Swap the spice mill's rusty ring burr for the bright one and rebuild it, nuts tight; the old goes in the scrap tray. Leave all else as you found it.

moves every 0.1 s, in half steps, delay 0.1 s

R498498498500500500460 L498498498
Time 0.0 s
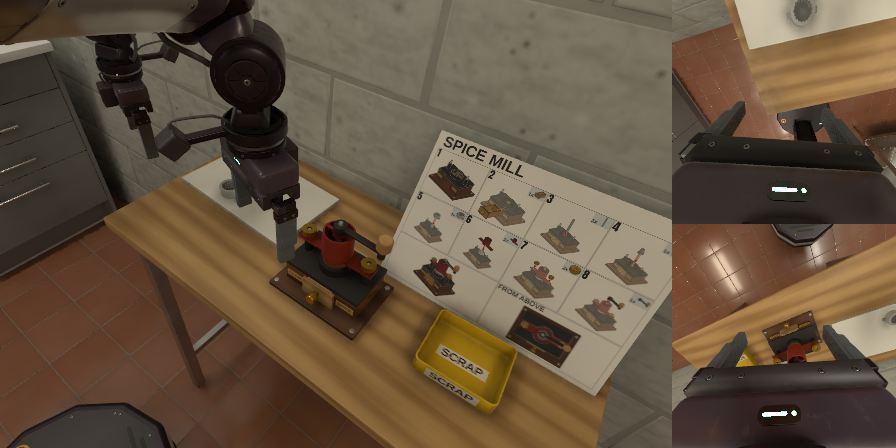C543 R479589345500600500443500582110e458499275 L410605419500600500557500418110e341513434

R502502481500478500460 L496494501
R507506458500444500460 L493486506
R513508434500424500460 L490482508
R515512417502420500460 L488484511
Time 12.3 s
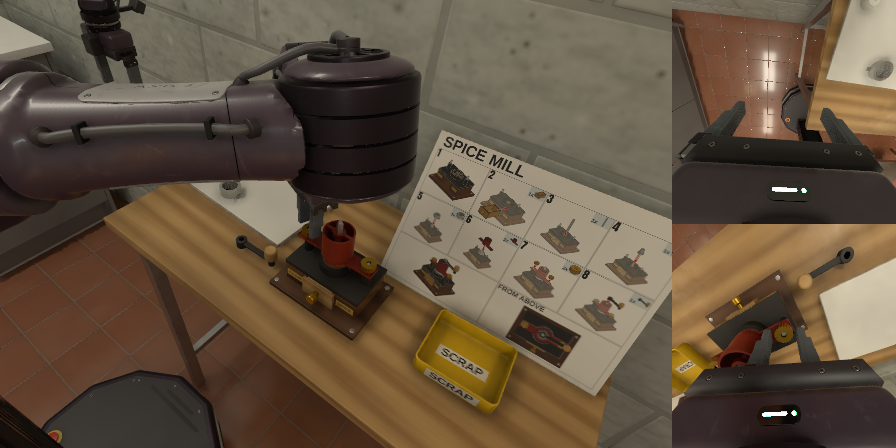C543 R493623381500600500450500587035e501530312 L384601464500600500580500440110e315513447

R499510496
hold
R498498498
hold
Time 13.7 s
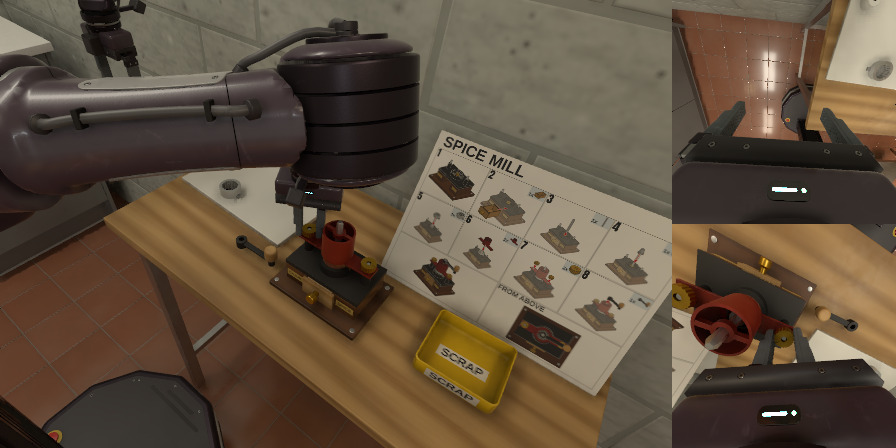C543 R493626381500600500400500501026e501528313 L385601464500600500580500440110e315513447

R498498498500384500500
R498498498500384500500
R498498498500386500500
R498498498500386500500
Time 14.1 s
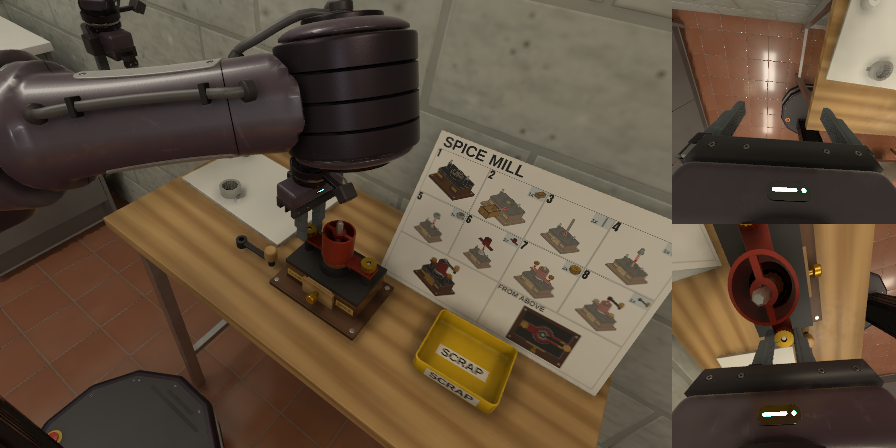C543 R493626381500600500436500423026e501525314 L385601464500600500580500440110e315513447

R498498498500384498500e500500508
R498498498500384498500e502508502
R498498498500384500500
R498498498500384500500
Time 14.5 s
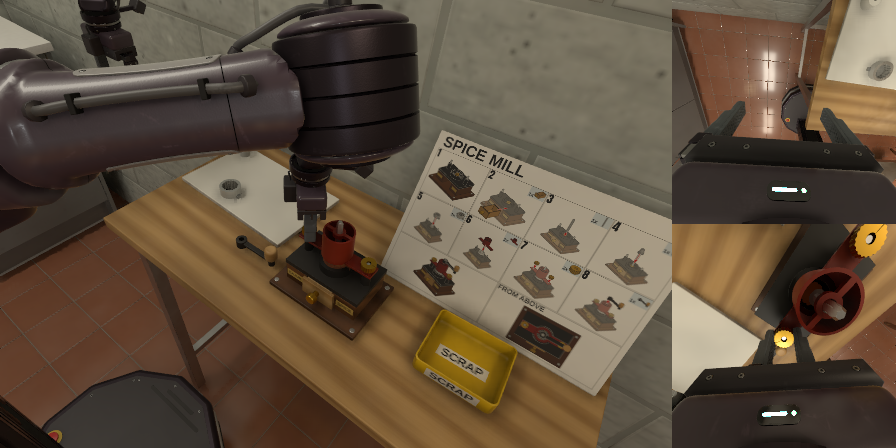C543 R493626381500600500520500402026e501525314 L385601464500600500580500440110e315513447

R498498498500384500500e501504504
R498498498500386500500
R498498498500384500500
R498498498500384500500e500502508
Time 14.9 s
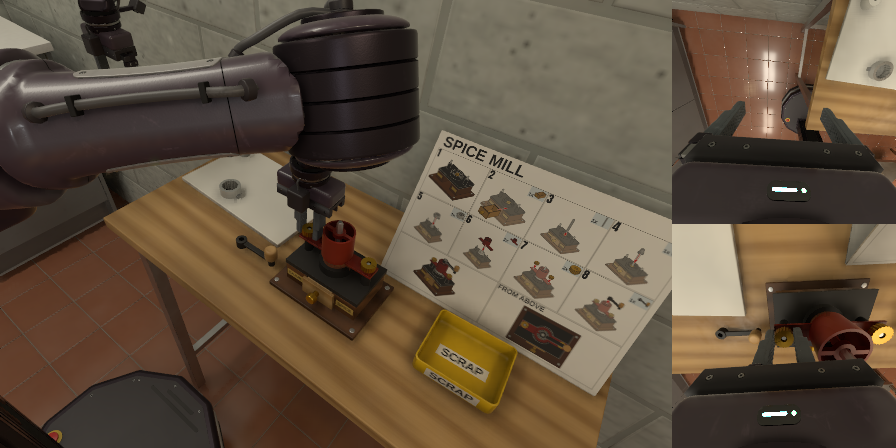C543 R493626381500600500589500454026e501525314 L385601464500600500580500440110e315513447

R498498498500386500500
R498498498500384500500e501502504
R498498498500384498500
R498498498500384498500
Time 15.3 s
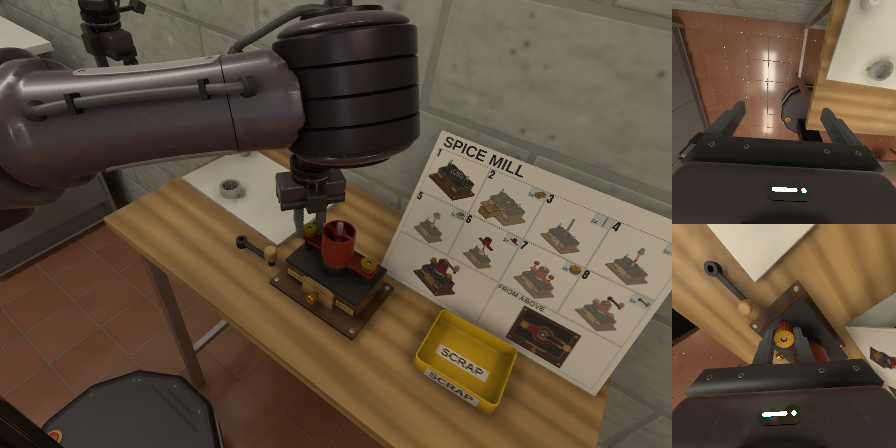C543 R493626381500600500592500540026e501525314 L385601464500600500580500440110e315513447

R498498498500384500500
R498498498500384500500
R498498498500392500510
R500498498500434500509
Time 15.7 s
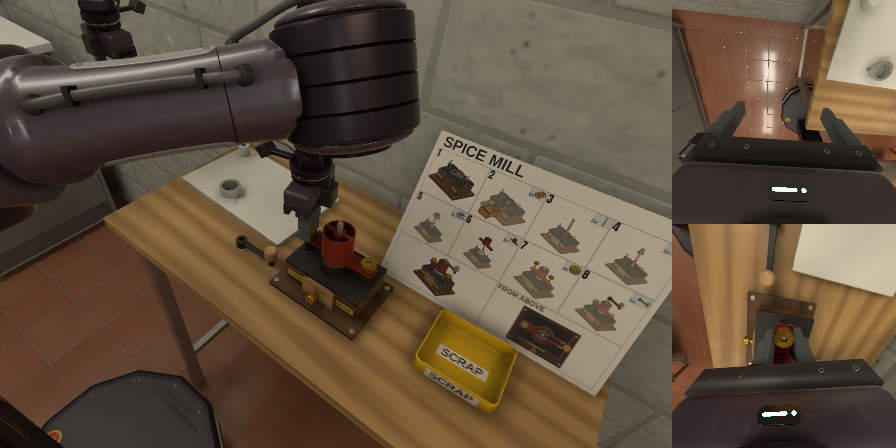C543 R493626381500600500526500597026e500523315 L385601464500600500580500440110e315513447

hold
hold
R498498498500500500500
hold
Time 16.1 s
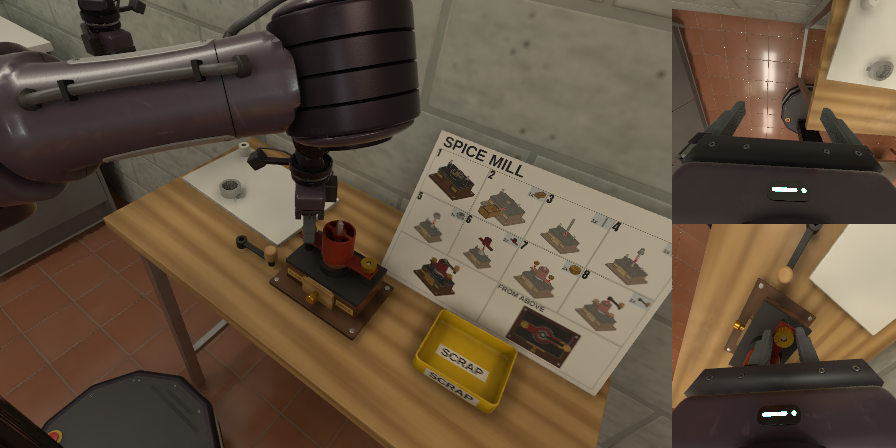C543 R493626381500600500497500600035e500522316 L384601464500600500580500440110e315513447

hold
hold
R500500498500550500500
R500500498502600500500e502510500
R500498498502616500500
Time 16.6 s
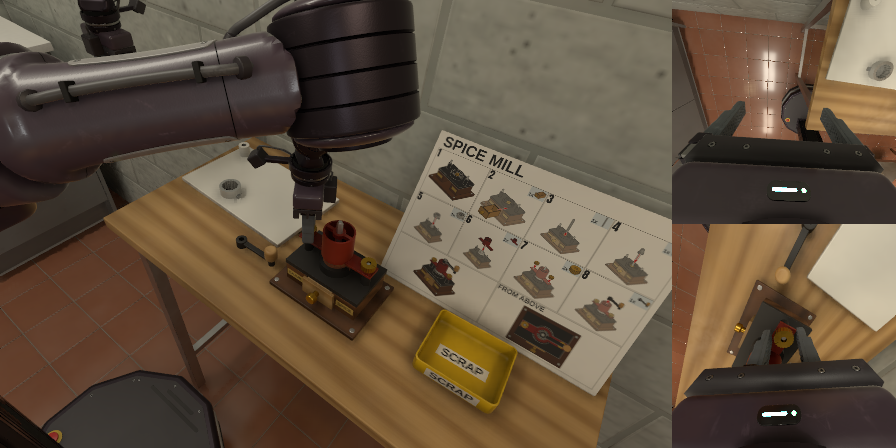C543 R493626381500600500513500599035e500523315 L384601464500600500580500440110e315513447

R500498498500616500500
R499500496500616500500
R498500498500616500500
R498498498500616502500e501510504
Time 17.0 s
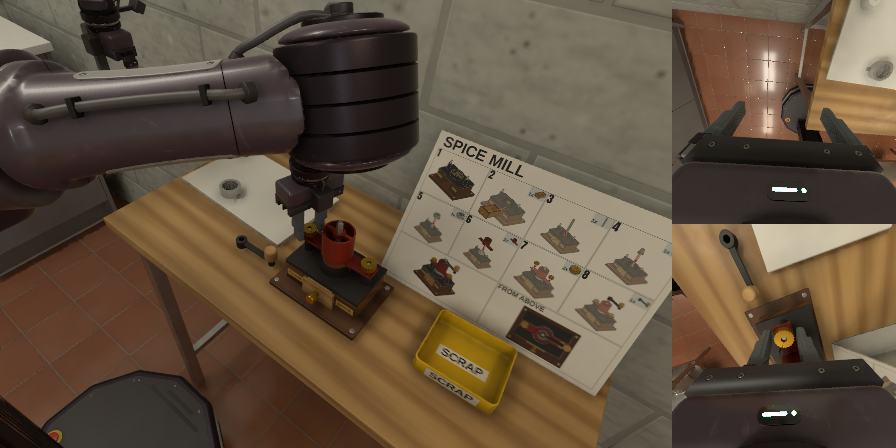C543 R493626381500600500585500552035e501526314 L384601464500600500580500440110e315513447

R500498498500616500500
R500498498500616500500
R498500498500616500500
R500498498500616500500e502510500
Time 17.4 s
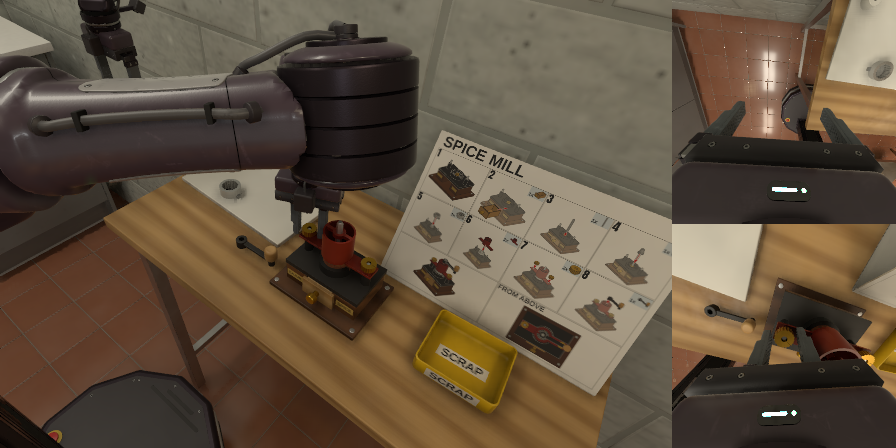C543 R493626381500600500594500466035e501529313 L384601464500600500580500440110e315513447

R500498498502616500500
R498500498500616500500
R498500498500616500500e501506504
R498498498500616500500
